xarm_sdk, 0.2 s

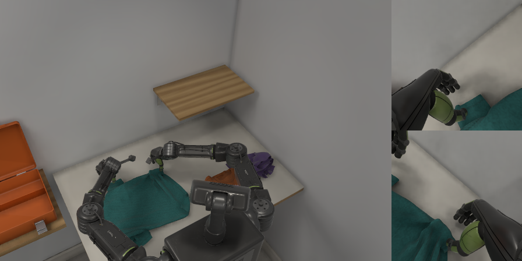R 642 -118 43, 0 0 -100, 100 2 0, 45, tips 15 17 124, 21 77 125, 4 77 125, -13 77 122, -27 79 109. L 688 109 48, 0 0 -100, -100 1 0, 45, tips 15 -17 124, 21 -77 125, 4 -77 125, -12 -78 122, -28 -80 110. Base. Camera -413 401 1429, 59 -41 -70, -54 -84 5
right.set_servo_cartesian([642.3, -118.3, 43.4, 179.9, 0.1, 90.9])
right.set_gripper_position(396)
right.move_thumb(15.2, 17.2, 123.9)
right.move_index(21.2, 77.0, 125.0)
right.move_middle(3.7, 76.8, 124.9)
right.move_ring(-12.8, 77.4, 121.5)
right.move_little(-27.2, 79.3, 109.3)
left.set_servo_cartesian([688.2, 109.0, 48.4, -179.9, -0.2, -90.5])
left.set_gripper_position(399)
left.move_thumb(15.1, -17.0, 124.2)
left.move_index(20.9, -77.1, 125.4)
left.move_middle(3.6, -77.0, 125.0)
left.move_ring(-12.4, -77.8, 121.5)
left.move_little(-27.7, -79.6, 109.5)
base.move(0.0, 0.0, 0.0)

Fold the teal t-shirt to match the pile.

right.set_servo_cartesian([642.5, -118.1, 25.1, 179.9, 0.2, 90.9])
right.set_gripper_position(397)
right.move_thumb(15.3, 16.9, 124.0)
right.move_index(21.2, 77.1, 125.0)
right.move_middle(3.7, 76.9, 124.9)
right.move_ring(-12.8, 77.2, 121.5)
right.move_little(-27.0, 79.3, 109.0)
left.set_servo_cartesian([688.6, 109.1, 29.1, -179.9, -0.2, -90.5])
left.set_gripper_position(400)
left.move_thumb(15.3, -17.2, 124.3)
left.move_index(20.9, -76.7, 126.2)
left.move_middle(3.6, -77.1, 125.1)
left.move_little(-27.7, -79.4, 109.5)
base.move(-0.1, 0.1, 0.0)
